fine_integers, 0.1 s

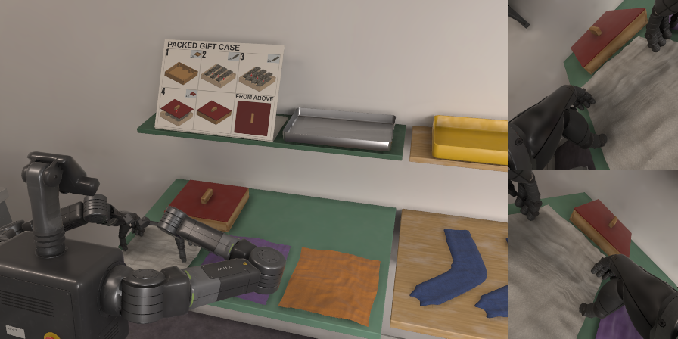R 492 -105 786, 2 0 -100, 99 11 2, 66, tips 15 6 124, 21 87 125, 4 88 125, -12 88 122, -27 90 109. L 492 99 787, 1 0 -100, -99 11 -1, 66, tips 15 -6 124, 21 -87 125, 4 -87 125, -12 -88 122, -27 -88 110. Base. Camera -593 -733 1788, 81 29 -50, 31 -95 -5
49151,-10538,78609,20930,23285,167,6611,1511,627,12441,2111,8715,12522,404,8760,12494,-1210,8790,12171,-2714,8958,10903,49171,9871,78749,-20937,23294,-173,6587,1486,-633,12425,2081,-8737,12545,384,-8703,12532,-1235,-8780,12168,-2731,-8790,10957,0,0,0

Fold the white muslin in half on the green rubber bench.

49236,-10547,78497,20932,23283,170,6594,1507,643,12443,2115,8694,12523,398,8801,12490,-1215,8770,12170,-2708,8965,10937,49254,9863,78539,-20940,23294,-168,6581,1456,-692,12418,2086,-8662,12552,380,-8664,12530,-1242,-8823,12169,-2795,-9059,10862,6,-4,0
